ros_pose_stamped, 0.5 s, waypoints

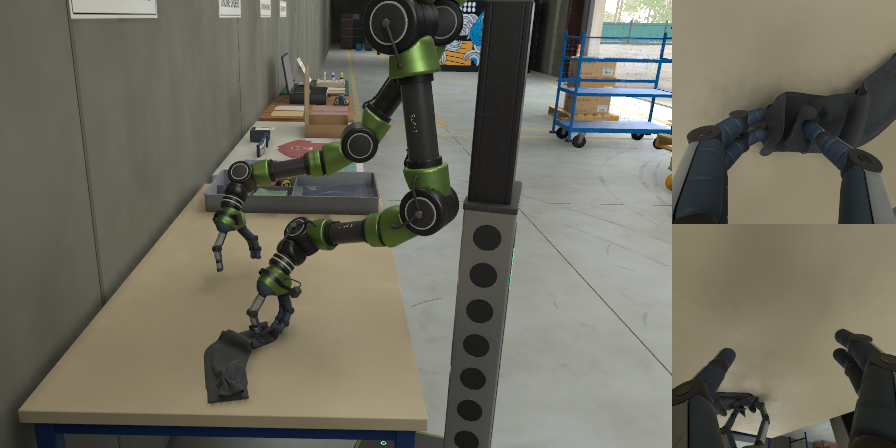R 559 36 902, -22 10 -97, -41 -91 0, 109, tips 0 -64 145, 12 63 147, -12 63 147. L 365 266 843, 9 16 -98, 48 86 19, 39, tips 0 29 145, 12 -27 147, -12 -27 147. Base. Camera -188 1463 1556, 29 -90 -32, -95 -31 2
right_pose: {position: {x: 0.5588, y: 0.0362, z: 0.9019}, orientation: {x: -0.971, y: 0.209, z: 0.118, w: 0.024}}
right_gripper: {position: 0.1095}
right_thumb: {thumb_x: 0.0000, thumb_y: -0.0638, thumb_z: 0.1455}
right_index: {index_x: 0.0115, index_y: 0.0628, index_z: 0.1466}
right_middle: {middle_x: -0.0115, middle_y: 0.0628, middle_z: 0.1468}
left_pose: {position: {x: 0.3647, y: 0.2663, z: 0.8425}, orientation: {x: 0.252, y: 0.963, z: 0.091, w: 0.024}}
left_gripper: {position: 0.0391}
left_thumb: {thumb_x: 0.0000, thumb_y: 0.0290, thumb_z: 0.1453}
left_index: {index_x: 0.0115, index_y: -0.0272, index_z: 0.1467}
left_middle: {middle_x: -0.0115, middle_y: -0.0271, middle_z: 0.1466}
base: {forward: 0.0000, left: 0.0000, turn_left: 0.000}

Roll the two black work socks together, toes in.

right_pose: {position: {x: 0.5590, y: 0.0362, z: 0.9019}, orientation: {x: -0.971, y: 0.209, z: 0.118, w: 0.024}}
right_gripper: {position: 0.1100}
right_thumb: {thumb_x: 0.0000, thumb_y: -0.0645, thumb_z: 0.1453}
right_index: {index_x: 0.0115, index_y: 0.0632, index_z: 0.1466}
right_middle: {middle_x: -0.0115, middle_y: 0.0632, middle_z: 0.1467}
left_pose: {position: {x: 0.3507, y: 0.2413, z: 0.8410}, orientation: {x: 0.252, y: 0.965, z: 0.075, w: 0.018}}
left_gripper: {position: 0.0543}
left_thumb: {thumb_x: 0.0000, thumb_y: 0.0357, thumb_z: 0.1455}
left_index: {index_x: 0.0115, index_y: -0.0330, index_z: 0.1467}
left_middle: {middle_x: -0.0115, middle_y: -0.0365, middle_z: 0.1465}
base: {forward: 0.0000, left: -0.0002, turn_left: 0.000}
